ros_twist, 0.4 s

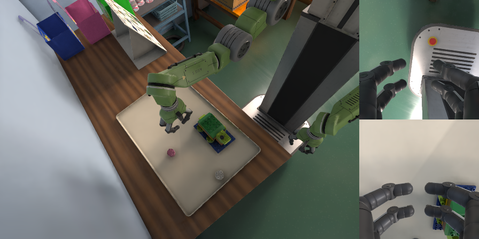R 538 -179 855, 0 1 -100, -100 -3 0, 15, tips 19 -16 131, 18 16 130, -18 15 130, -18 -15 130. L 125 192 559, 0 0 -100, 11 -99 0, 40, tips 18 28 146, 18 -28 146, -18 -28 146, -18 28 146. Base. Camera 640 134 1516, -16 -43 -89, -76 62 -17

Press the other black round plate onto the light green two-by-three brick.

right_twist: {linear: {x: 0.026, y: -0.281, z: -0.015}, angular: {x: 0.00, y: 0.01, z: 0.11}}
right_gripper: {position: 0.015}
right_thumb: {thumb_x: 0.000, thumb_y: 0.000, thumb_z: 0.000}
right_index: {index_x: 0.000, index_y: 0.000, index_z: 0.000}
right_middle: {middle_x: 0.000, middle_y: 0.000, middle_z: 0.000}
right_ring: {ring_x: 0.000, ring_y: 0.000, ring_z: 0.000}
left_twist: {linear: {x: 0.000, y: -0.001, z: 0.000}, angular: {x: 0.00, y: 0.00, z: 0.00}}
left_gripper: {position: 0.040}
left_thumb: {thumb_x: 0.000, thumb_y: 0.000, thumb_z: 0.000}
left_index: {index_x: 0.000, index_y: 0.000, index_z: 0.000}
left_middle: {middle_x: 0.000, middle_y: 0.000, middle_z: 0.000}
left_ring: {ring_x: 0.000, ring_y: 0.000, ring_z: 0.000}
cmd_vel: {linear: {x: 0.000, y: 0.000}, angular: {z: 0.000}}
